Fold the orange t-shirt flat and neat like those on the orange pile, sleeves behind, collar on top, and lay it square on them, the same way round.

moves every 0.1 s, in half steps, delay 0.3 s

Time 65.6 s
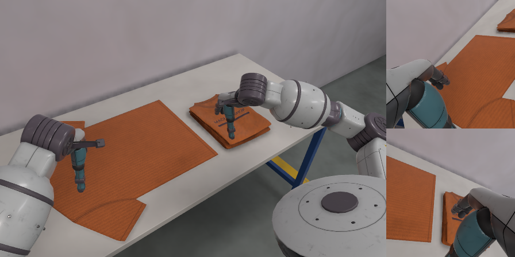C542 R539689476500600500473500596119t521486652i530630654m506630655e656670444 L428672399500600499527499404119t521514652i530370654m506370654e410660270

hold
R499504504500498500500t500501500i500499500 L503506500t500499500i500501500
R496510507500496500500t500507502i500496501m500498500 L508516497500498500500t500493502i500504501m500502500
R495518511500494500500t500501500i500499500 L514526497t500499500i500501500
R492522514500492500500t500503501i500497501m500495500 L517530497500498500500t500497501i500503501m500505500e484582532
R492522517500490500500t500503500i500496500m500495500 L517534497t500497500i500504500m500505500e482622557
R492524517500490500500i500495500m500495500 L517536497500496500500i500505500m500505500e488624563
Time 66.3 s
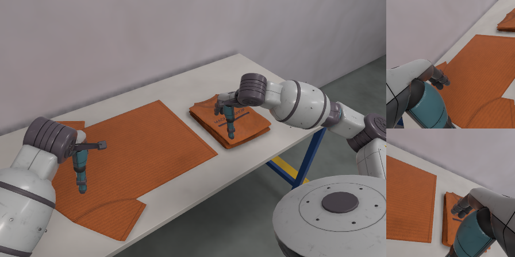C542 R539690476500600500472500596118t521490653i530627654m506629654e656670444 L429674398500600499527499404118t522510653i530373654m506371654e409662270

R491526519500490500500t500505500i500495500m500495500 L518540495t500495500i500505500m500505500e497592541
R493528519500490500500t500503500i500499500m500498500 L521540492497496500500t500496501i500502501m500502500e502560524
R495528517501488501500t500510501i500494501m500496500 L521540492497496500500t500489501i500507501m500504500e503550514
R493528519500488503500t500502500i500496500 L520542494499496501500t500498500i500504500e504546507
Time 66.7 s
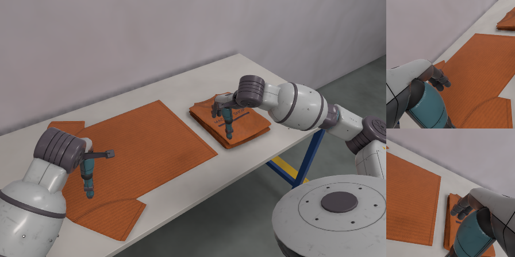C542 R537695480501600500465500594109t522493653i530622654m506624654e656673444 L432681398500600500529500404109t522507653i530378654m506376654e406685281

R491532519499488501500t500504500i500496500m500495500 L520546494499496501500t500498499i500502499m500505500e506544503
R491532519500486500500t500501499i500497499m500495500 L518546495499496501500t500500499i500501499m500505500e507544504
R492530517501486501500t500504500i500496500m500495500 L520544497500496500500t500497500i500504500m500505500
R493532519501486501500t500504500i500496500m500495500 L521546495499496499500t500498500i500501500m500501500
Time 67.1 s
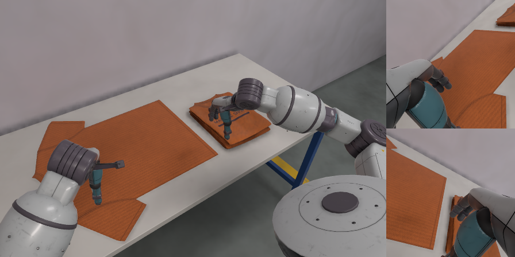C542 R535701484500600500457500591098t522500654i530617655m506620654e657677444 L437689396500600500532500405097t522500654i530384655m506381654e407698284

R493534516500486500500t500505500i500495500m500495500 L520546494500494500500t500492501i500505501m500503500
R493534516500486500500t500502500i500498500m500499500 L518546495t500499500i500501500m500502500
R493532516500486500500t500509500i500494500m500497500 L517546497500496500500t500497500i500504500m500505500
R493534516500486503500t500501500i500498500 L516544498499496499500t500499499i500503499m500505500
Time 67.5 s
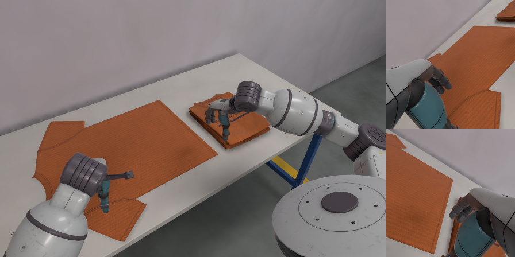C542 R534707487500600500448500586090t522503653i530613655m506613654e657681444 L441699395500600500535500406093t522498653i530386655m506385654e409707285

R493532513500486503500t500503500i500495500m500495500e501516499 L514546497500494500500t500497500i500504500m500505500
R495534511500486500500t500503500i500496500m500495500e504514498 L514546497t500497500i500505500m500505500
R495532511500486500500i500495500m500495500e501516499 L513544495500496500500t499496500i500506500m500505500
R496534510500486500500t500504500i500496500m500495500e506518497 L511542497500496500500t499496500m500505500
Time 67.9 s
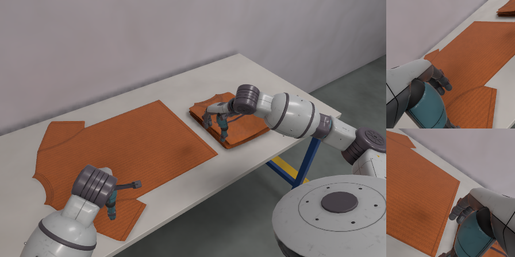C542 R532714490500600500440500580080t522509653i530608655m506610654e657685444 L444708395500600500538500407084t522494653i530390655m506390654e411715284

R496530510501486501500t500504500i500495500m500495500 L510540498500494500500t500494500i500505500m500505500
R497530509500486500500t500504500i500496500m500495500 L510540498t500496500i500505500m500505500
R497530506499486501500t500504500i500495500m500495500 L508538500499496501500t500494500i500505500m500505500
R497528506499488501500t500504500i500496500m500495500 L506536500500496500500t500496500i500505500m500505500
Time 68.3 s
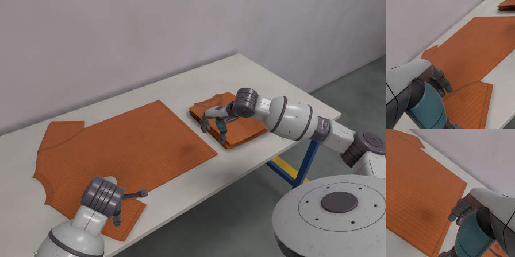C542 R531721493501600500432500573071t522512653i530602655m506604654e657689443 L447717394500600500541500409074t521490653i530396654m506396654e414723283

R497526506501488501500t500504500i500495500m500495500 L506534500500496500500t500496500i500505500m500505500
R499526504500488500500t500504500m500495500 L504534498500496500500t500496500i500505500m500505500
R499526501500488500500t500504500i500495500m500495500 L504532498500496500500t500496500i500505500m500505500
R500522503500490500500t500504500m500495500 L504530498500496500500t500496500i500504500m500504500
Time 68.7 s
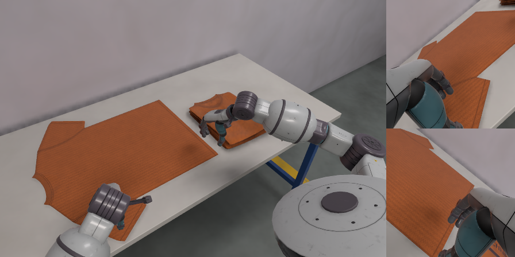C542 R531727494500600500425500567061t522517653i530597655m506598655e658692443 L448725394500600500544500410062t521484653i530402655m506402654e416727281

R499520501500490500500t500504500i500495500m500495500 L501526499t500496500i500505500m500505500
R500518503500492500500t500504500i500496500m500496500 L501524499500498500500t500495500m500504500
R499518501500492500500t500504500i500495500m500495500 L500522500500496500500t500495500i500505500m500505500
R500516500500492500500t500505500 L501520501t500495500
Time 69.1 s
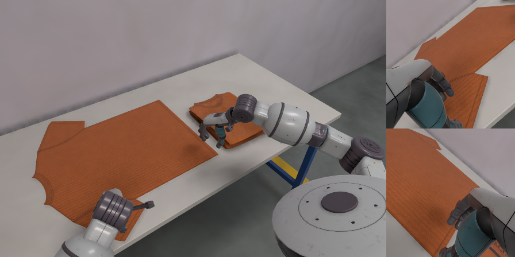C542 R530732495500600500420500560050t522521653i529592655m506592654e658695443 L449731393500600500546500411052t521480653i530408655m506408654e419732279

R500512500t500505500 L500514500t500495500
Rt500503500i500498500 L500506500t500498500
Rt500507498i500495499m500497499 Lt500493498i500505499m500503499
Rt499501500i501500500m499500500 Lt500498500i501500500m499500500
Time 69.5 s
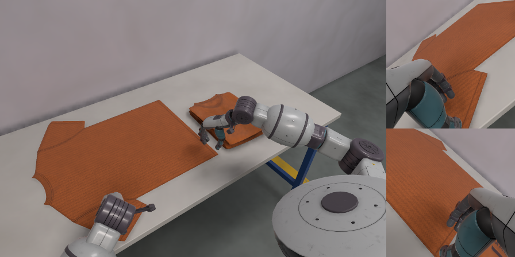C542 R530735495500600500417500556040t522526653i529587655m506587654e658697442 L449735393500600500548500412041t522474653i529413655m506413654e420734277

Ri500501500m500501500 Li500499500
R500504500t500498501 L500504500
R500510500m500501500e503498500 L499510501
R497518500i500501500 L500516503
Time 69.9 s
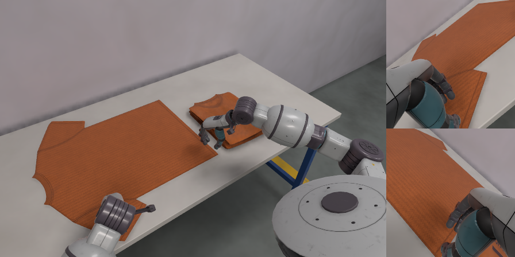C542 R530736495500600500417500555034t522531653i530584654m506585654e658698442 L449736393500600500548500412034t522469653i530416654m506415654e420735277

R499520501 L500520503
R499522501499498501500 L500522503
R499522501 L500524503
R497522500 L500520503
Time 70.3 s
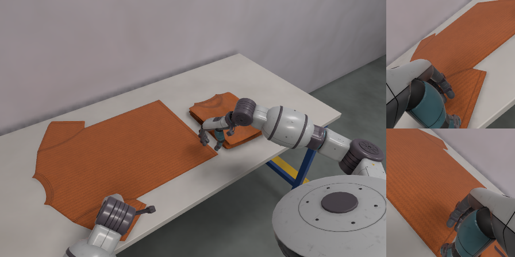C542 R530738495500600500417500555037t522529653i530586654m506586654e658698442 L449738394500600500547500412037t521471653i530414654m505414654e421736276

R499520499 L499518501
R500514500 L499512501
hold
hold
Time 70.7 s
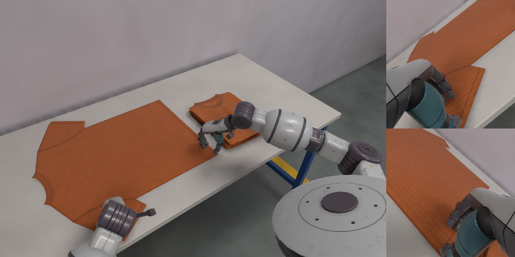C542 R530742495500600499416500555037t522529653i530586654m506586654e658700442 L449742394500600500548500412037t521471653i530414654m505414654e422738275

L500500500
R500500500 L500502500
R500504500 L500504500
R500506500 L500506500
R500508500 L500506500
R500508500 L500506500
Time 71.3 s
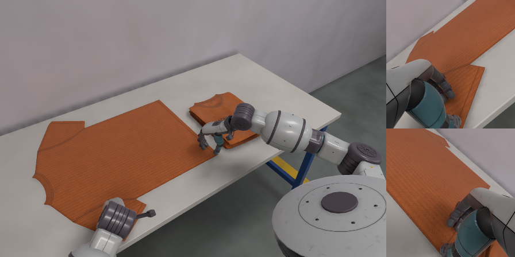C542 R530744495500600499416500555037t522529653i530586654m506586654e658701442 L449744394500600500548500412037t521471653i530414654m505414654e423739274

R500508500 L500506500
R500508500 L500506500
R500508500 L500506500
R500508500 L500506500
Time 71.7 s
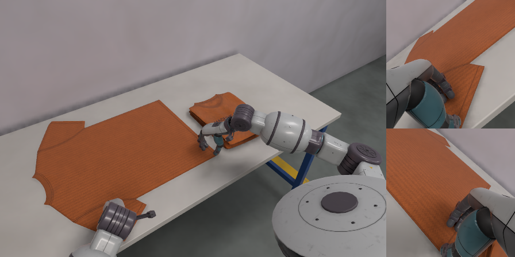C542 R530745495500600500416500555037t522529653i530586654m506586654e658702441 L449745394500600500548500412037t521471653i530414654m505414654e424739274

L499506501
Rt500501500m500500501 L499506501
Lm501500500
hold
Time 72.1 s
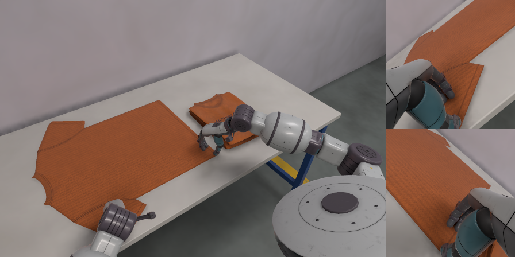C542 R530745495500600500416500555037t522529653i530586654m506586654e658702441 L449746394500600500548500412037t521471653i530414654m505414654e424740273

Ri501500501
hold
L500506500499500499500t500499499i501500500
Rt499501499i500499500m500499500 L500506503496500499500
R499510501t500503499i500497499 L499506504496500499500t500499500
Rt500507499i500495499m500497499 Lt500491499i500505500m500502500
R496510502t501513498i499491498m500496499 L497506506t501482497i499510498m500505499
R496508502t502520495i499487497m500494498 L497506506t502475493i499515496m500508498
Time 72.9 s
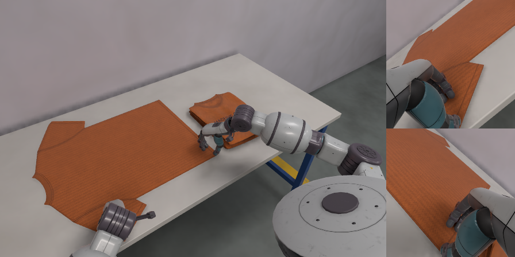C542 R530745495499600500416499555035t522530653i530586655m506586655e658702441 L449746394501600499548499412036t521470653i530414654m506414654e424739274

R494508503t502521494i499485496m500492498 L497506506t502479494i499514496m500508498
Rt502516495i500488497m500493499 L497504503i500510497m500507498
R496506502t501510497i500492498m500494499 L497504503t501493498i500506499m500505499
R496506502i500493498 L499504504t501493498i500507499m500504500
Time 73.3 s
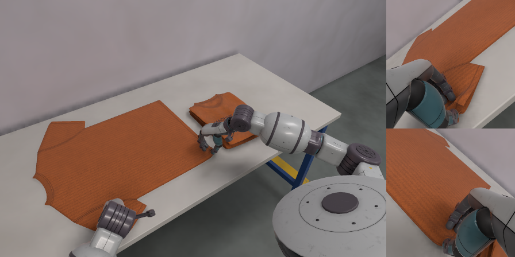C542 R529745496499600500416499555017t522543651i529577653m506581653e657702441 L449746395501600498548498412013t522454650i529423653m506419653e423739275

R496508502500500500500t500510497i500491498m500496500 L497504506t501492497i500508498m500503500
R494508503t500509497 L496506507t501491497i500509498m500503500
Rt501511496i500490497m500496499 Lt501489497i500510497m500503500
R494510503t501512496i500490497m500496499 L497506506m500503500
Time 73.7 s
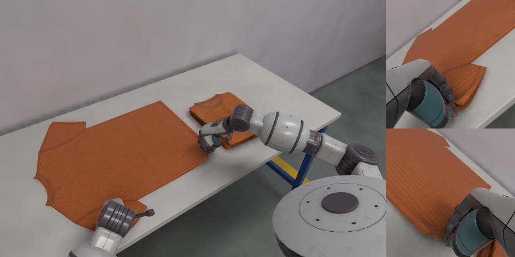C542 R528746496500600500416500555000t523552649i529571652m506574652e656703442 L448747396501600498548498412000t523447648i529428652m506426651e423739275

R496510504t501513495 L496506507t501488496i500511497m500503500
R496510504t502514495i500490496m501496499 Lt501487495i500512496m500503499
R496510504i499490496 L496508507i499513496
R494510503t502515495 Lt501486495m500502500
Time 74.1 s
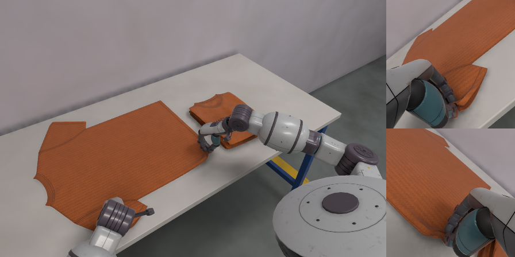C542 R528746496499600500416499555000t522552649i530569652m506571652e655703442 L448746396501600498548498412000t523447649i530428653m506429652e423738276

L496506504
Rm500496499 Li500513496m500502500
Rt503515494i500489496 L497508503t502485494i500514495
Lm500502499
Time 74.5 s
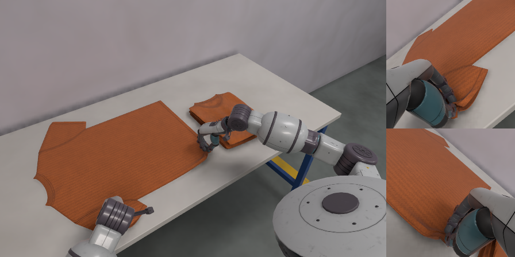C542 R527746497499600500416499555000t522552650i529567652m506569652e654703442 L448746398501600498547498412000t522447650i529429653m506432651e422738277

Rt503516494m500496499 Lt502484494
R499510501
Rm500495498
Rt502515494i500490496 Lm500502500
Li499514495
hold
